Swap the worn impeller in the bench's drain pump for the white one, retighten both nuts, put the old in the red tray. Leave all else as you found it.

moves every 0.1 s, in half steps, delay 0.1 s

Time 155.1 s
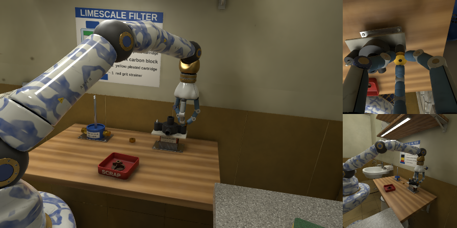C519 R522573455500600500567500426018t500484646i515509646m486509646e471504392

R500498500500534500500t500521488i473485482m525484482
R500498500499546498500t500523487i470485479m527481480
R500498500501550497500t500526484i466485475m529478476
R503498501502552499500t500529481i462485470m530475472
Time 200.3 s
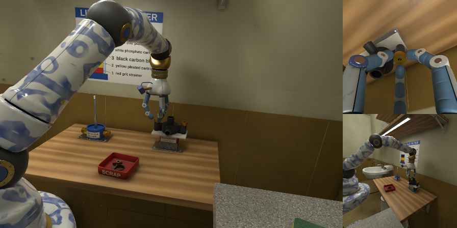C519 R496571459500600500447500585027t500479646i519511647m482511646e472496382

R500506500499408503500
R498510501498430501500
R500508500500462500500
R500502500
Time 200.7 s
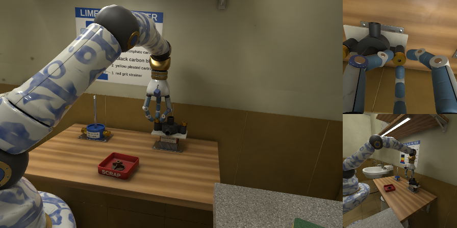C519 R496573459500600500412500547027t500479646i519511647m482511646e475497381

R499498498500498500500
hold
hold
R500500500500502500500t500502500i497498500m502499500
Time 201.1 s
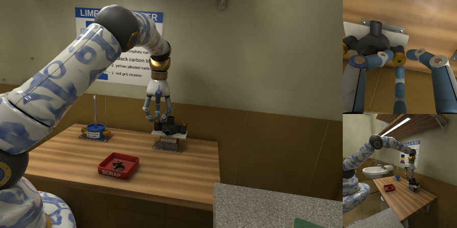C519 R496572458500600500411500546027t500479646i519511647m482511646e475497381

R499500503500504500500t500505500i495497500m504497500
Ri495497500
R500500500500502500500t500499500i495498500m504497500
R500500500500502500500t500508496i490495495m509495495
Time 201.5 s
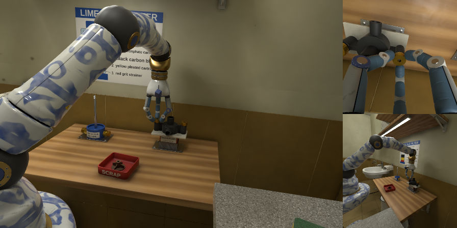C519 R496572459500600500412500548022t500480647i516509648m484510647e475497382

R500500500500504500500t500521489i475486483m524486484
R500500500500514500500t500531481i465480469m535480470
R500498500500528500500t500532479i463479466m536479467
R500498500500554500500m535478468
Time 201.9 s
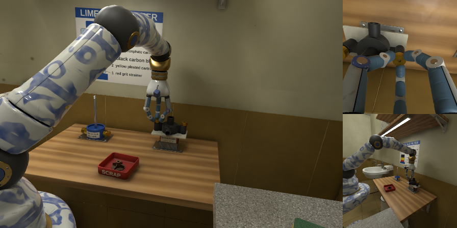C519 R496573459500600500418500557017t500482646i515506646m487510645e474497382

R499498498502580499500t500532478i462481465m534476467
R500498500501586497500t500532478i460483464m534473466
R500496500499582498500t500532478i459486465m532470466
R498496501500578500500t500527483i462492473m523469474
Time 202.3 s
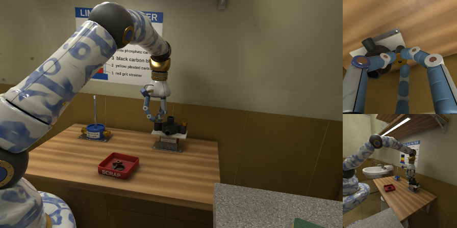C519 R497573458500600499465501594017t500484645i516497644m494517644e471496383

R498494501502578499500t500526484i463499477m519466476
R504496502502578499500t501528481i468505480m518462472
R509496504501576497500t500527481i472496477m516475479e492498502
R507500508502576499500t500523486i475497481m511486488
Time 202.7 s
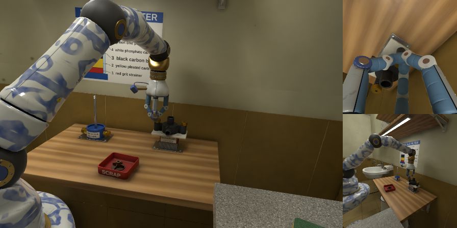C519 R495572458500600500515500599002t500490642i505492639m506504635e468494384

R504502507501576497500t500520488i475498483m509487490
R502504503499576498500t500494504i500513506m485500510
R501506506500576500500t500503498i489506498m495494503
R499508505502560499500t500497503i506513507m482505510
